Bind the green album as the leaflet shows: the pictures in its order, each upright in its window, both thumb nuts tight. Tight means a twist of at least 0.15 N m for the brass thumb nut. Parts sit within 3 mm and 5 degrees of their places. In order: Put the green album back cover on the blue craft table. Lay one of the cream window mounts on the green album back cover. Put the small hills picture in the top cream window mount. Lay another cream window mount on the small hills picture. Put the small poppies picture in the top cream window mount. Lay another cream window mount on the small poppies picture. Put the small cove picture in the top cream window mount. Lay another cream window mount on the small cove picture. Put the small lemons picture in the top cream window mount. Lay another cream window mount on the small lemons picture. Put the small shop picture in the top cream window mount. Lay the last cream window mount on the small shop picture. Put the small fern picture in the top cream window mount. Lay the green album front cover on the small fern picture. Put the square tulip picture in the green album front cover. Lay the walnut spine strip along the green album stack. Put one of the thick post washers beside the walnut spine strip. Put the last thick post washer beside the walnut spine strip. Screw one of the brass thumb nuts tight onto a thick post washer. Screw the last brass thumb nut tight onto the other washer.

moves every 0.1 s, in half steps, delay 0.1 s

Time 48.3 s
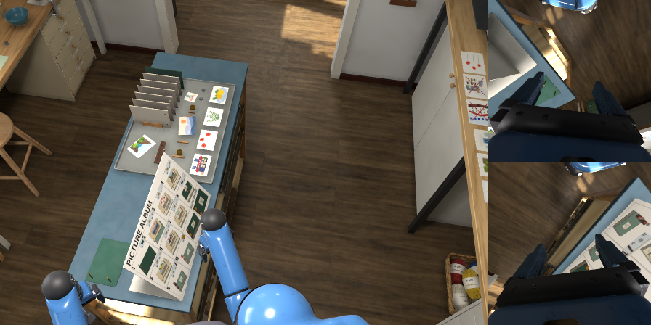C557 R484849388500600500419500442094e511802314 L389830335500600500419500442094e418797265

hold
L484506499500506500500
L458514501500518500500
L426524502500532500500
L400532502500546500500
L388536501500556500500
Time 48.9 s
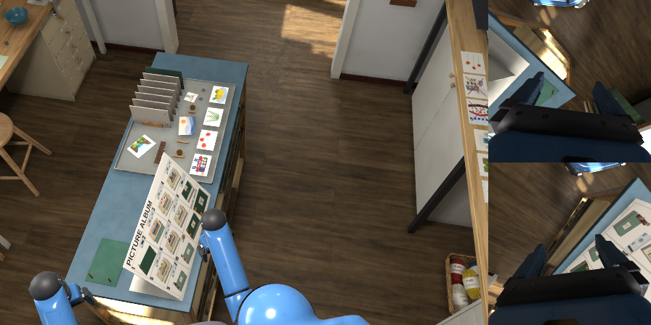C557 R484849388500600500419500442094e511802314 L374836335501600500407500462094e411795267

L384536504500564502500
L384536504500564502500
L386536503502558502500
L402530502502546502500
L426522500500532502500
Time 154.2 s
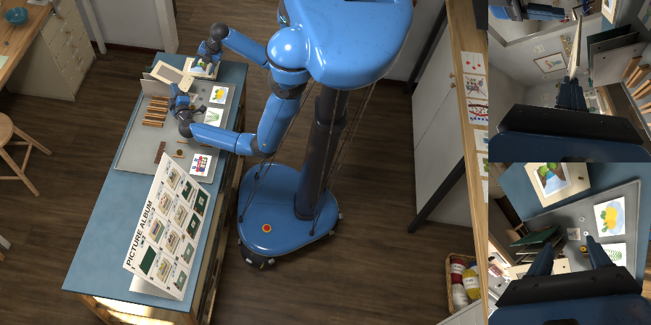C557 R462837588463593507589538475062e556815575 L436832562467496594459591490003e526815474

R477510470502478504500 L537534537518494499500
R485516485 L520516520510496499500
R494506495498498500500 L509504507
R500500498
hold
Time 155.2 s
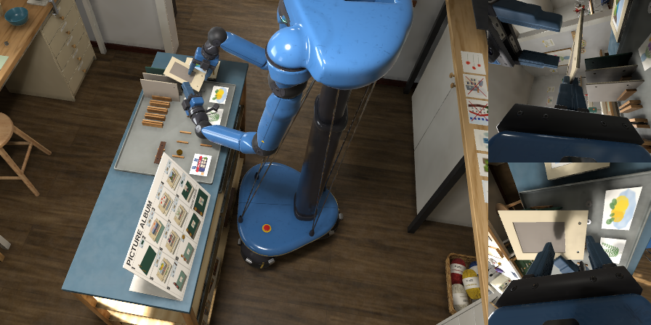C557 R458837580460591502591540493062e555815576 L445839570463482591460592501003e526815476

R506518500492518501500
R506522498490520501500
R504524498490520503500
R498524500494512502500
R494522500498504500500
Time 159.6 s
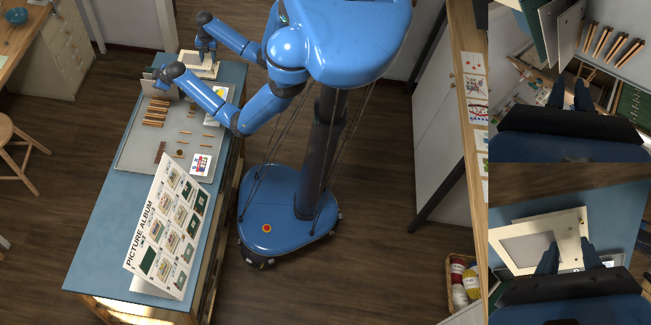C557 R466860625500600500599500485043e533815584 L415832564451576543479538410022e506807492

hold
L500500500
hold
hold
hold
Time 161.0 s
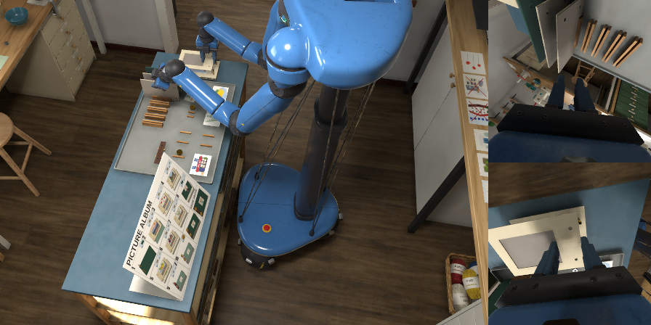C557 R469860625500600500599500485043e535815583 L415832564451576542480537409022e506807493

R524508496
R512508497
R504512500
R500514500
R500512500500502500500
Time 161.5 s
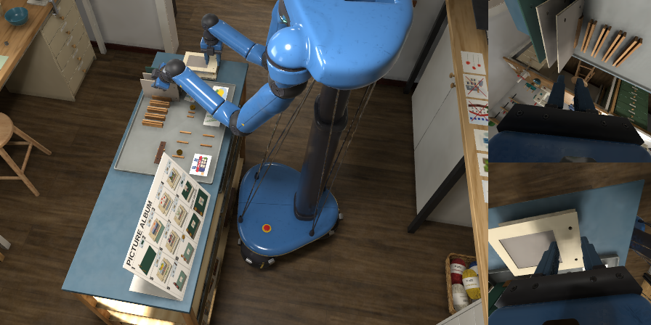C557 R472863624500600500599500485043e538815581 L415831564451576542480537409022e506807493

hold
hold
hold
hold
R500500500
hold
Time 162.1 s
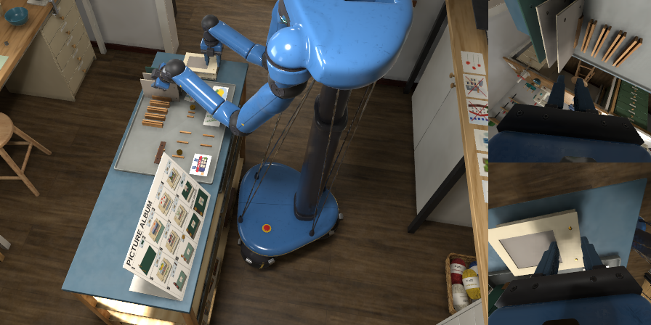C557 R472864624500600500599500484043e538815581 L415831564451576542480537409022e506807493

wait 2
R500500500
R500504500500498500500
R500514500
R500524500
R500528500
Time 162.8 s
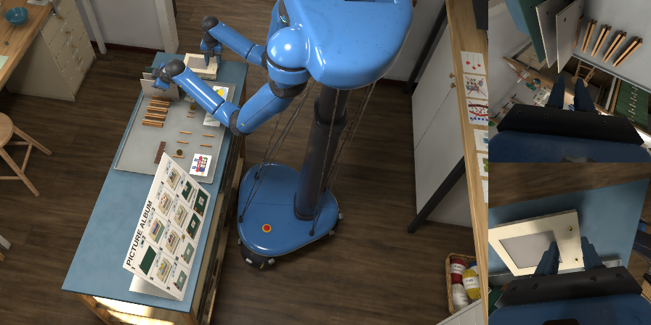C557 R472867624500600500599500485043e538815581 L415831564451576542480537409022e506807493

R500526500502500500513
R500516500
hold
hold
hold
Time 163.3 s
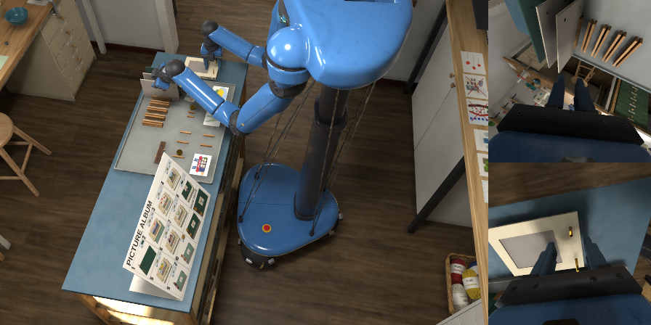C557 R472871625500600500599500485056e538815581 L415831564451576542480537409022e506807493

hold
R500472500
R500444500500502500530
R502436496500506500500
R501446490498512500500
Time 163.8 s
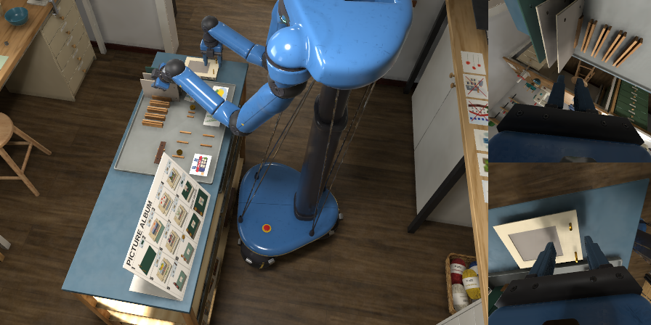C557 R472862624500600501599500483056e538815581 L415831564451576542480537409022e506807493

R502464480498530500500
R504482470500550500500
R505496463500560500500
R507502461500564500500
R507504463500566500500
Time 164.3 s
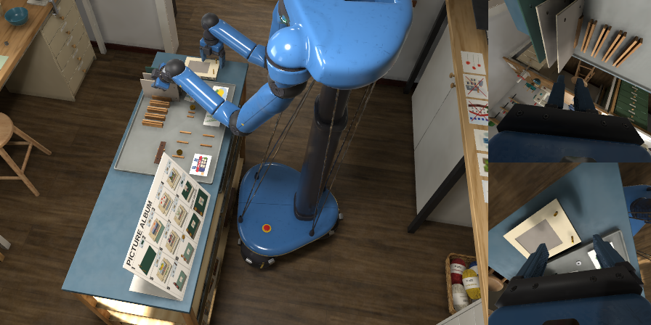C557 R472857617500600500584500446086e540816579 L415831564451576542480537409022e506807493

R505502465500566500500
R503502468498566500500
R504502472498568500500
R504504472500568500500
R504504472500566500500
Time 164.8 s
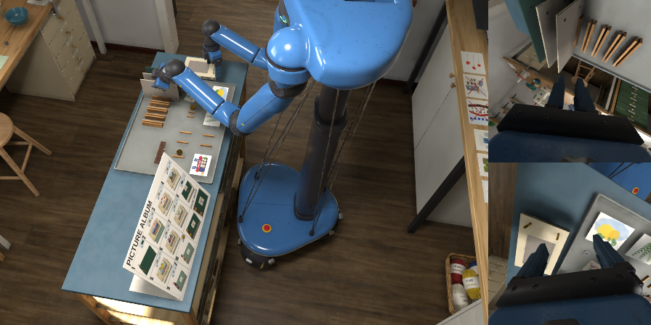C557 R474858607500600501529500404086e546816576 L415831564451576542480537409022e506807493

R504502472498566500500
R504500474498566500500
R504502472500566500500
R504502472500566500500
R504502474500566500500
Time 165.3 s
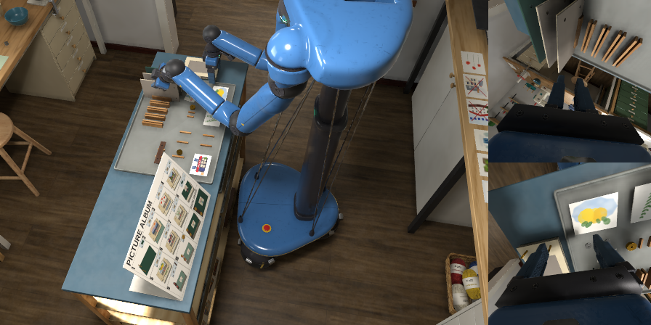C557 R475858600500600500473500404086e548816575 L415831564451576542480537409022e506807493

R504502474500566500500
R504502472500566500500
R504502472498566500500
R504502470498566502500
R503502468500568500500
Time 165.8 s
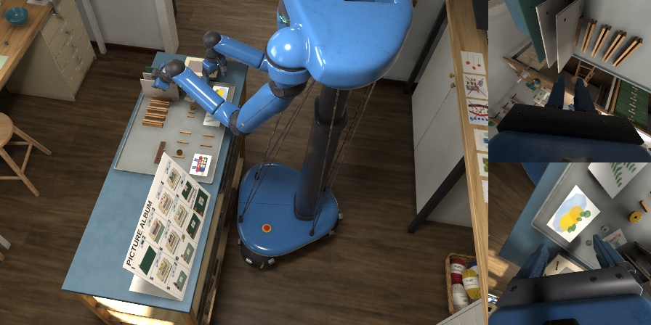C557 R476859593500600500421500439086e551815575 L415831564451576542480537409022e506807493

R505504465500566500500
R507504463500566500500
R507506461500566500500
R505512463498562500500
R504524472498548500500
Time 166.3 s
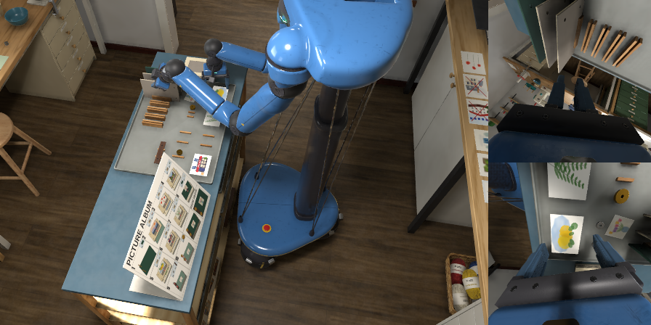C557 R477861583500600500400500497086e555815575 L415831564451576542480537409022e506807493

R503530482500532500500
R501520490500514500500
hold
hold
hold
hold
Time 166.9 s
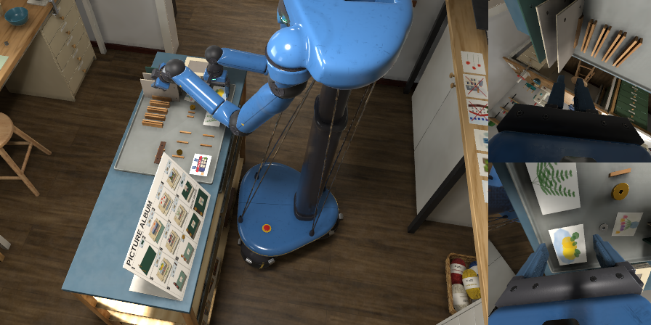C557 R477865579500600500401500517086e557815576 L415831564451576542480537409022e506807493

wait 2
R504512504
R506524505
R504526504
R502522502500502502500
R502518502
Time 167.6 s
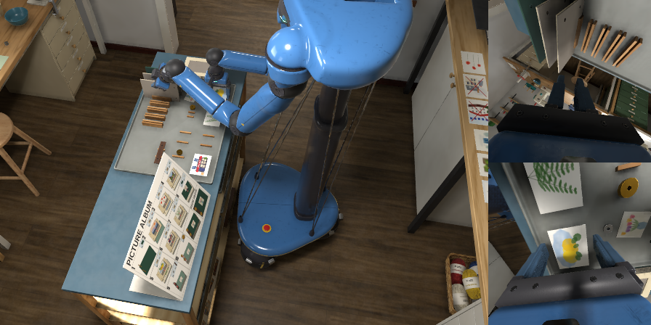C557 R478871580500600500401500517086e558815576 L415831564451576542480537409022e506807493

R502516500500500500500
R500510500
hold
hold
R502500500500500500483
hold
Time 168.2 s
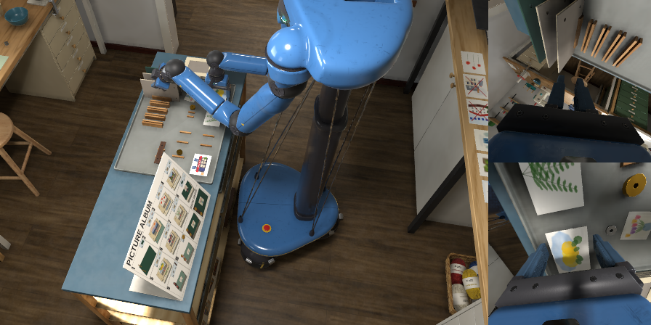C557 R478873580500600500401500517086e558815575 L415831564451576542480537409022e506807493

hold
hold
hold
hold
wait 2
R497472506500492500500
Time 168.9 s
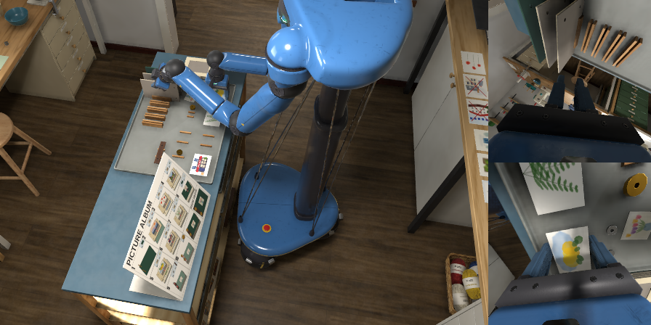C557 R478873580500600500401500517071e558815575 L415831564451576542480537409022e506807493

R491448515500482500500
R484446527502464502500
R477456542502446502500
R472468550502436502500
R469476557504434500500 L502500504498500500500
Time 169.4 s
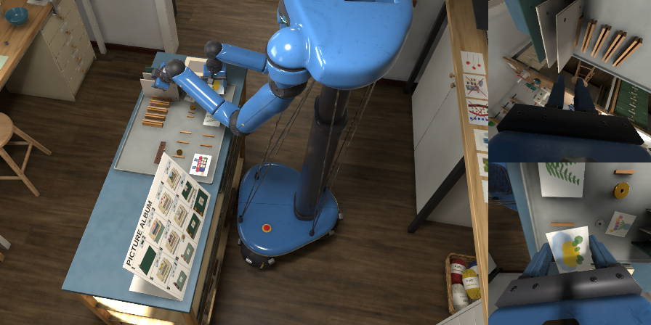C557 R475862586499600500400499490071e554815575 L415831564451576542479537410022e506807493

R466480569506434498500 L513504515488500499500
R464484579506436498500 L525508530478498498500
R466490575504440498500 L536512547466496497500
R471498565502440498500 L544514553455496496500
R473504562500438498500 L540512547459496495500
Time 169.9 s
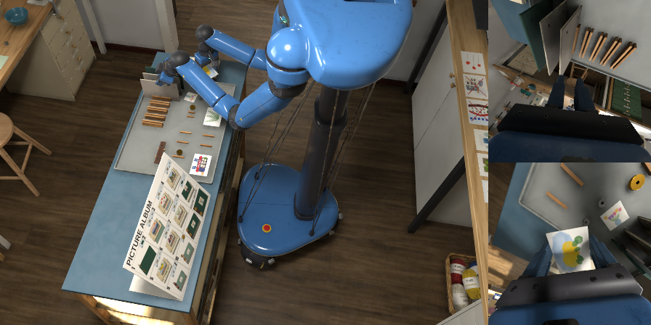C557 R466857605499600503424501435071e540816578 L420833570452583529481522404022e505804500

R475510566498436498500 L527514536472498496500
R478518568498434498500 L510522521486500497500
R479526564498438498500 L495526508494500498500
R484536545500456498500 L492518503
R492542525500476500500
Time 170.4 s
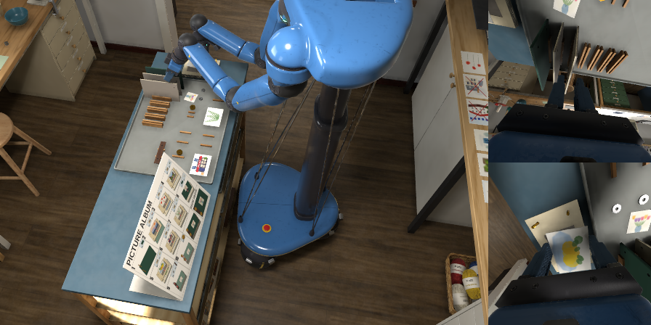C557 R459862623500600500474500403071e529814585 L426839578454588508483500401022e503797512

R499528508
hold
hold
hold
L500500498
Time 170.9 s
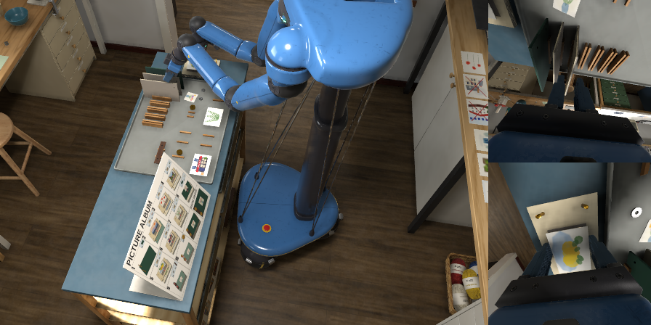C557 R458867626500600500484499401071e527813587 L425840579454588508483500401022e502796512

hold
hold
hold
hold
R500506500
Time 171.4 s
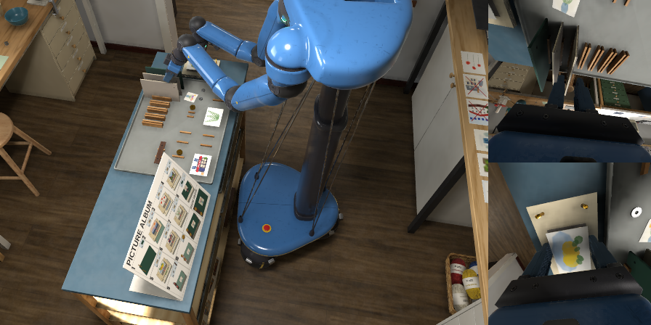C557 R458868626500600500484500401071e527813586 L425840578454588508483500401022e502797512

R500514502502498500500
R498514502
R498510500500500500500
hold
hold
